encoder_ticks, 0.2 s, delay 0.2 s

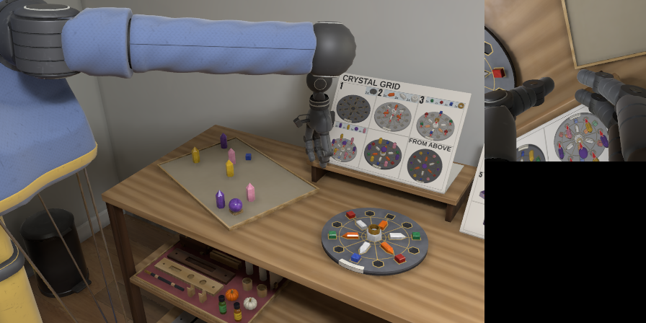R joints 81 44 -100 85 -74 -5 71, 816 -359 145, -1 -1 -100, 50 86 -1, 30, tips 0 -27 177, 15 26 178, -15 25 178. Torso joints 900. Base. Camera -411 -1238 981, 62 62 -48, 68 -73 -7
2973,2553,906,3017,1210,1987,2855,30,0,-27,177,15,26,178,-15,25,178,900,0,0,2048

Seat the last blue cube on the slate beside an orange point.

2979,2466,903,3014,1200,1984,2752,30,0,-26,176,15,26,178,-15,26,178,901,0,0,2048
